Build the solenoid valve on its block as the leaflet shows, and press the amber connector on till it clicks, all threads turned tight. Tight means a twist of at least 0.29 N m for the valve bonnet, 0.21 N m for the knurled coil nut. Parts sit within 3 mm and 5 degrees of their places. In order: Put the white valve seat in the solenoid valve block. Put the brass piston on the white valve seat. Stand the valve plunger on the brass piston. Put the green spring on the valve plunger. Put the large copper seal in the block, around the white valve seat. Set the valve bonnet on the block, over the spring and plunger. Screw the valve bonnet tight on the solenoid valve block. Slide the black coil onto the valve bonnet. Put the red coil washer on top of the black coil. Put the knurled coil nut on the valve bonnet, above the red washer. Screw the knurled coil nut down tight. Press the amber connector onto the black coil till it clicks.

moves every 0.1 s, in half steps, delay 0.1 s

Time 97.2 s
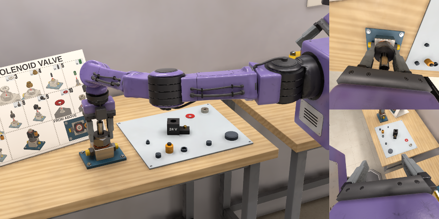C527 R606656638426567496482487597094e729613656 L449720623500600500598500520051e502647560

L500500500500648500500
L500500500500648500500
L500500500500648500500
L500500500500648500500
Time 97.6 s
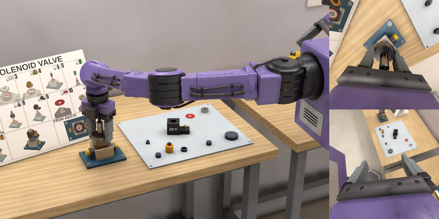C527 R606656638426567496482487597094e729613656 L449720623500600500576500436051e502647561

L500500500500650500500
L500500500500642500500
L500500500500604500500
L500500500500560500500
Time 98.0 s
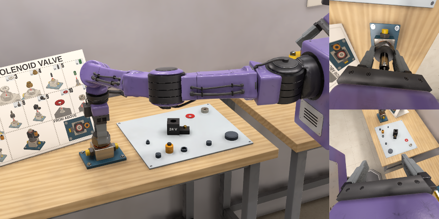C527 R606656638426567496482487597094e729613656 L449720623500600500518500402051e502647561

hold
hold
hold
hold
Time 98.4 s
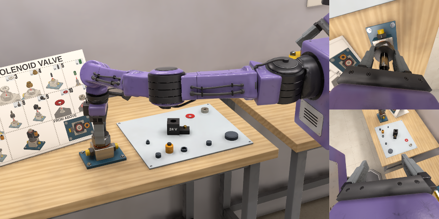C527 R606656638426567496482487597094e729613656 L449720623500600500501500400051e502647561

L500500500500500500517
hold
hold
hold
L501498498500476500500
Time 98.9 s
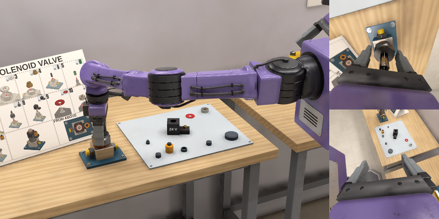C527 R606656638426567496482487597094e729613656 L449720623500600500501500400068e502647561

L501498498500434500500
Re500500500 L500498500500392500500e501508498
L500500500500366500500
L500500500500356500500
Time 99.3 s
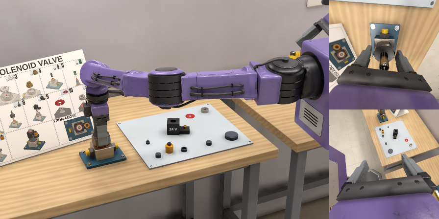C527 R606656638426567496482487597094e729613656 L449720623500600500535500406068e502647560

L500500500500352500500
L502500501500352500500
L502500501500352500500
L502500501500352500500
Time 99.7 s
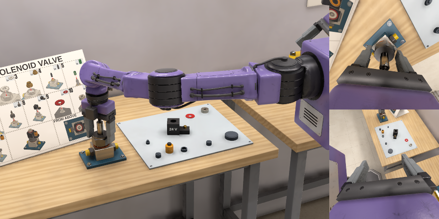C527 R606656638426567496482487597094e729613656 L449720623500600500592500460068e502648561

L500500500500352500500
L500500500500352500500
L500500500500352500500
L500500500500352500500
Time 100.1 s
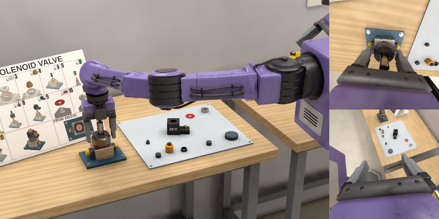C527 R606656638426567496482487597094e729613656 L449720624501600500592500538068e502648561

L500500500500352500500
L500500500500352500500
L500498500500352500500
L501498498500352500500
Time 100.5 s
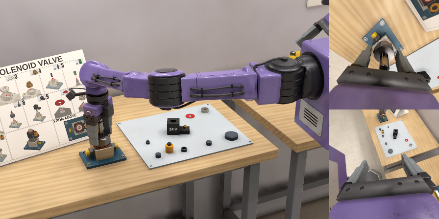C527 R606656638426567496482487597094e729613656 L449720624500600500536499593068e502647560

L501498498500352500500
L500500500498352499500
L500500500498352499500
L500500500500352500500
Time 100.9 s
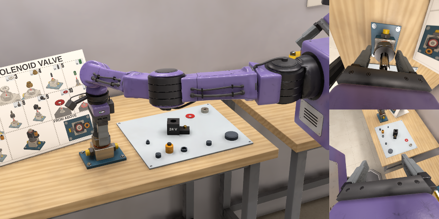C527 R606656638426567496482486597094e729613656 L449720623500600500458500591068e502647560

L502500501500352500500
Re500500500 L500500500500352500500e501508496
L500498500500352500500
L500500500500352500500
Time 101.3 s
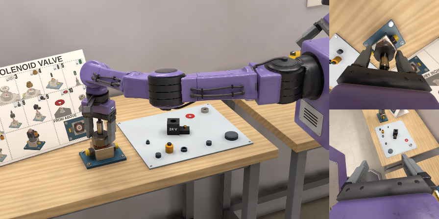C527 R606656638426567496482487597094e729613656 L449720624500600500406500533068e502648560

L500500500500352500500
L500500500500376500500
L501500498500418500500
hold
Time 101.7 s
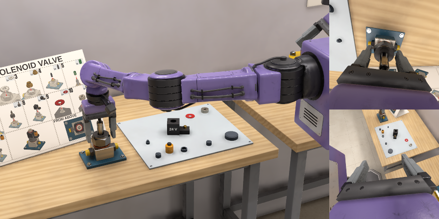C527 R606656638426567496482487597094e729613656 L449720623500600500409500459068e502648560

hold
hold
hold
L500500500500500500478
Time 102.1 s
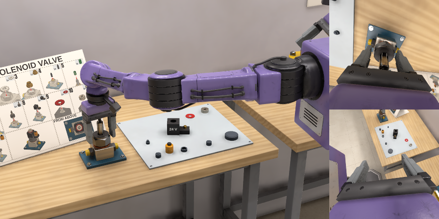C527 R606656638426567496482487597094e729613656 L449720623499600500414500450068e502648560

hold
hold
hold
L500500500500508500500
L500500500500544500494
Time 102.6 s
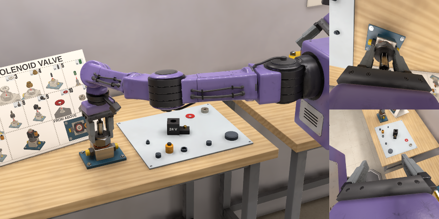C527 R606656638426567496482487597094e729613656 L449720623500600500414500450051e502648560

L500500500500588500500
L500500500500624500500
L500500500500640500500
L500500500500646500500
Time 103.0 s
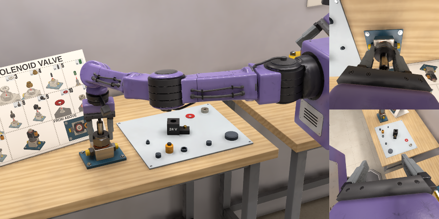C527 R606656638426567496482487597094e729613656 L449720623500600500400500492051e502648560

L500500500500648500500
L500500500500648500500
L500500500500648500500
L502500501500648500500
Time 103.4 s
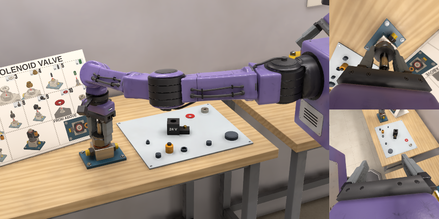C527 R606656638426567496482487597094e729613656 L449720623500600500432500573051e502648560

L502500501500648500500
L502500501500648500500
L502500501500648500500
L502500501500648500500
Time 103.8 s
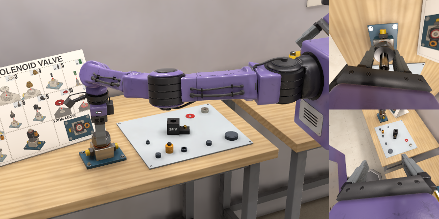C527 R606656638426567496482487597094e729613656 L449720624500600500496500600051e502647560

L503500499500648500500
L501500498500650500500
Re500500500 L501500498500650500500e501506498
L501500498500648500500
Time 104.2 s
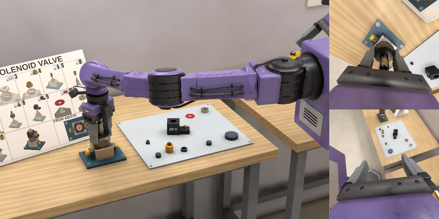C527 R606656638426567496482487598094e729613656 L449720624500600500576500565051e502647561

L501500498500648500500
L501500498500648500500
L501500498500648500500
L501500498500648500500
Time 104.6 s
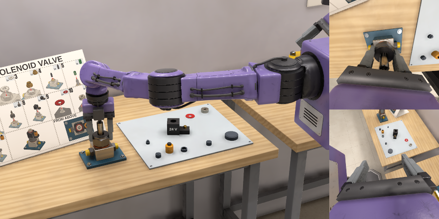C527 R606656638426567496482487598094e729613656 L449720624500600500600500500051e502648561

L501500498500648500500
L501500498500648500500
L500500500500648500500
L500500500500648500500
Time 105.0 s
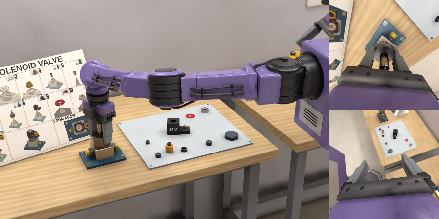C527 R606656638426567496482487598094e729613656 L449721624500600500569500428051e502647561

L500500500500642500500
L498500499500604500500
L498500499500560500500
hold
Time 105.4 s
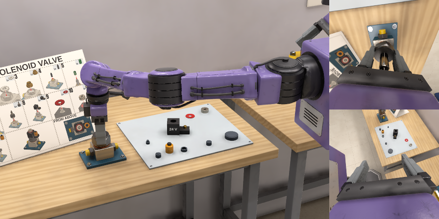C527 R606656638426567496482487597094e729613656 L449721624500600500507500400051e502647561

hold
hold
hold
L498500499500500500517
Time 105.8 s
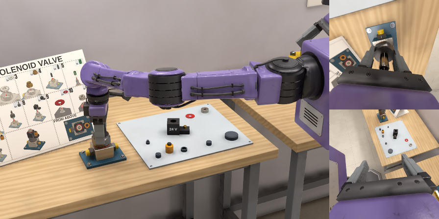C527 R606656638426567496482487597094e729613656 L449721623500600500501500400051e502647561

hold
hold
hold
L502498501500476500500
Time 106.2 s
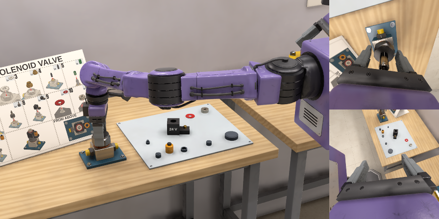C527 R606656638426567496482487597094e729613656 L449721623500600500500500400068e502647561

L502498501500432500500
L502498501500392500500
L500500500500366500500
L500500500500356500500
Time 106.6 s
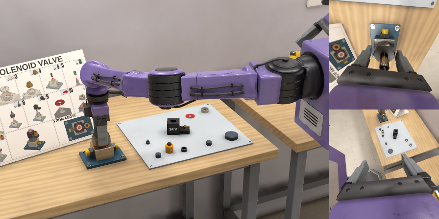C527 R606656638426567496482487597094e729613656 L449720623500600500536500407068e502647561

L500500500500354500500
L501500498500352500500
L501500498500352500500
Re500500500 L501500498500352500500e500508496
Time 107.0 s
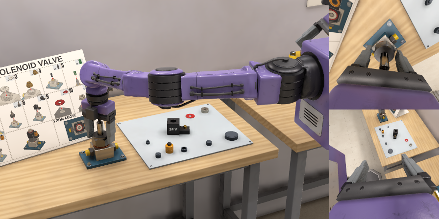C527 R606656638426567496482487597094e729613656 L449721623500600499592500460068e502647561

L500500500500352500500
L500500500500352500500
L500498500500352500500
L502498501500352500500
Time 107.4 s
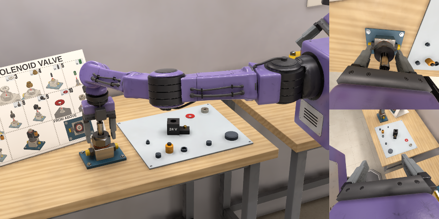C527 R606656638426567496482487597094e729613656 L449721623501600500592500538068e502648561

L502500501500352500500
L502500501500352500500
L500500500500352500500
L500500500500352500500
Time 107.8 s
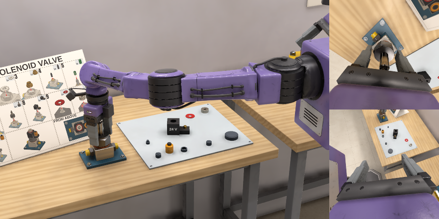C527 R606656638426567496482487597094e729613656 L449721623501600500537500593068e502648560

L500500500500352500500
L500500500500352500500
L500498500498352499500
L500498500498352499500
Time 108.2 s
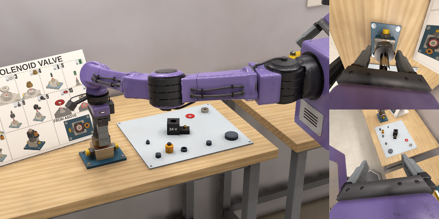C527 R606656638426567496482487597094e729613656 L449721623500600501458499591068e502648560

L500498500500352500500
L500500500500352500500
L500500500500352500500
L500500500500350500500
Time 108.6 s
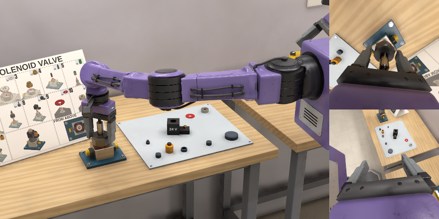C527 R606656638426567496482487597094e729613656 L449720623500600500406500533068e502648560

L500500500500350500500
L500500500500376500500
L500500500500418500500
hold
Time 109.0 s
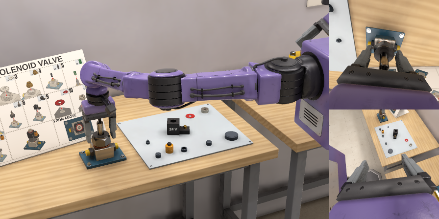C527 R606656638426567496482487597094e729613656 L449721623500600500409500459068e502648560

hold
hold
hold
L502500501500500500478
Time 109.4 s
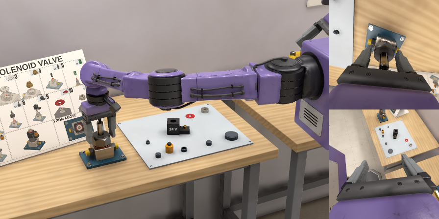C527 R606656638426567496482487597094e729613656 L449721623500600500414500449068e502648560

hold
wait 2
L501500498500508500494
L501500498500546500500
L501500498500590500500
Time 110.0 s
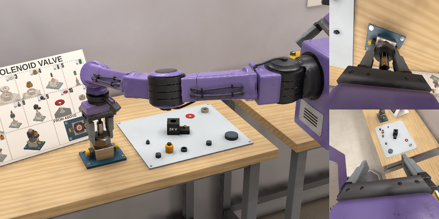C527 R606656638426567496482487597094e729613656 L449721624500600500413500451051e502648560

L501500498500624500500
L501500498500640500500
L500500500500646500500
L500500500500648500500
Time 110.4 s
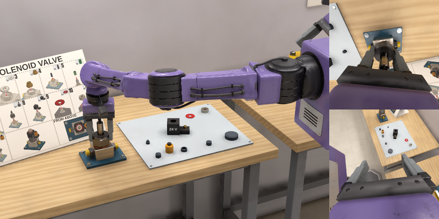C527 R606656638426567496482487598094e729613656 L449721624500600500400500502051e502647560

L500500500500648500500
L500500500500648500500
L500500500500648500500
L500500500500648500500
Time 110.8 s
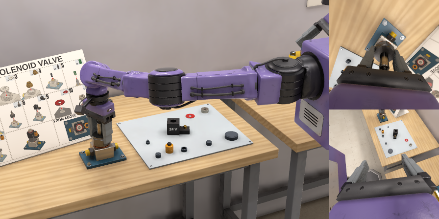C527 R606656638426567496482487598094e729613656 L449721624500600500432500573051e502647560

L500500500500648500500
L500500500500648500500
L500500500500648500500
L500500500500648500500
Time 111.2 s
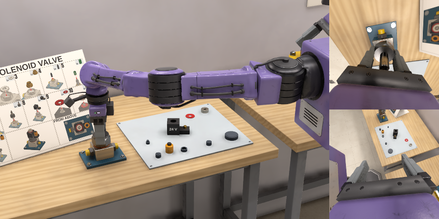C527 R606656638426567496482487597094e729613656 L449721624500600500506500600051e502647561

L500500500500648500500
L500500500500648500500
L500500500500650500500
L500500500500650500500
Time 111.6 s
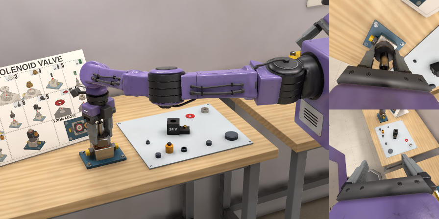C527 R606656638426567496482487597094e729613656 L449721623500600500576500565051e502646561

L500500500500648500500e501504498
L500500500500648500500
L500500500500648500500
L500500500500648500500
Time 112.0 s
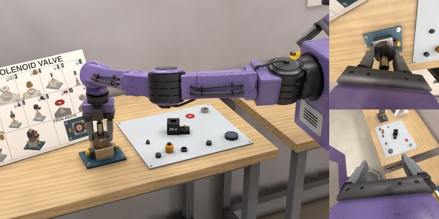C527 R606656638426567496482487597094e729613656 L449721623500600499600500490051e502646561

L500500500500648500500
L500500500500648500500
L500500500500648500500
L500500500500642500500
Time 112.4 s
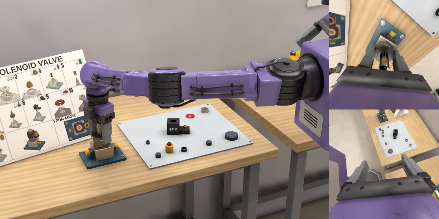C527 R606656638426567496482486597094e729614656 L449721623500600499562500421051e502646561

L500500500500604500500
L500500500500560500500
hold
hold
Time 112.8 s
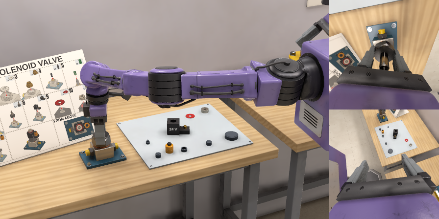C527 R606656638426567496482487597094e729614656 L449721623500600500504500400051e502646561

hold
hold
L500500500500500500517
hold
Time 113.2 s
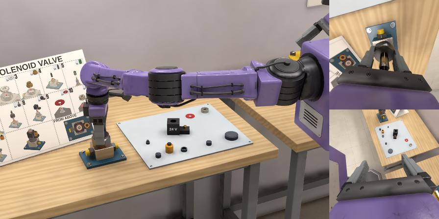C527 R606656638426567496482487597094e729614656 L449721623500600500501500400051e502646561

hold
hold
L503500499500476500500
L503500499500434500500
L500498500500392500500
